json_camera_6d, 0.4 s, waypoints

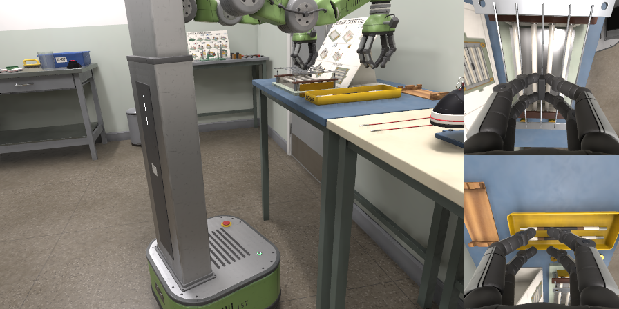R 467 -298 1067, 6 93 35, -98 12 -14, 17, tips 18 -16 146, 18 17 146, -18 16 147, -18 -16 147. L 297 -368 1344, 5 94 35, -98 11 -15, 5, tips 18 10 145, 18 -11 146, -18 -10 145, -18 11 145. Base. Camera 1055, -6 -94 -35
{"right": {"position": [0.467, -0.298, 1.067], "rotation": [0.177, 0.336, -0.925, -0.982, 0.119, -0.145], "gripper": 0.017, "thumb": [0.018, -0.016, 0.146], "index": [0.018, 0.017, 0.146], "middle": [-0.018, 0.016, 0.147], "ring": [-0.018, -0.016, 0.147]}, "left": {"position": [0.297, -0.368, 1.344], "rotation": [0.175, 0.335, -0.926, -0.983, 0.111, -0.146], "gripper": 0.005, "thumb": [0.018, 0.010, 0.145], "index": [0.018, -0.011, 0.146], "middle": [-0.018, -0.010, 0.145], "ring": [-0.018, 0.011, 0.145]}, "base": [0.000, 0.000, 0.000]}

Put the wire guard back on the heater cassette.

{"right": {"position": [0.467, -0.299, 1.067], "rotation": [0.177, 0.335, -0.925, -0.982, 0.120, -0.145], "gripper": 0.016, "thumb": [0.018, -0.016, 0.146], "index": [0.018, 0.016, 0.146], "middle": [-0.018, 0.016, 0.147], "ring": [-0.018, -0.016, 0.147]}, "left": {"position": [0.297, -0.366, 1.346], "rotation": [0.160, 0.343, -0.926, -0.985, 0.108, -0.131], "gripper": 0.000, "thumb": [0.018, -0.019, 0.127], "index": [0.018, 0.031, 0.115], "middle": [-0.018, 0.030, 0.116], "ring": [-0.018, -0.030, 0.116]}, "base": [0.000, 0.000, -0.001]}
